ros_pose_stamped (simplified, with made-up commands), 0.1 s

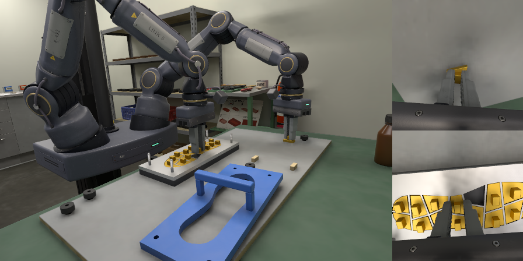R 422 11 49, 0 0 -100, 0 -100 0, 17. L 581 287 34, 0 0 -100, -92 40 0, 9. Base. Camera 831 -477 266, -62 74 -25, 77 63 -6
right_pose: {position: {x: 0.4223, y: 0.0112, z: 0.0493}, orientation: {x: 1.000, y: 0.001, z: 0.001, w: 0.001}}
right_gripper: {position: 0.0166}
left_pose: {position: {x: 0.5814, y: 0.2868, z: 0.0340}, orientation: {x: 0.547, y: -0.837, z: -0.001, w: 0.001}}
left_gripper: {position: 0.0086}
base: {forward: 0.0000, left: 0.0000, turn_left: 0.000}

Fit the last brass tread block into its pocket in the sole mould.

right_pose: {position: {x: 0.4284, y: 0.0059, z: 0.0692}, orientation: {x: 1.000, y: 0.001, z: 0.003, w: 0.000}}
left_pose: {position: {x: 0.5788, y: 0.2810, z: 0.0515}, orientation: {x: 0.561, y: -0.828, z: 0.000, w: 0.002}}
left_gripper: {position: 0.0000}
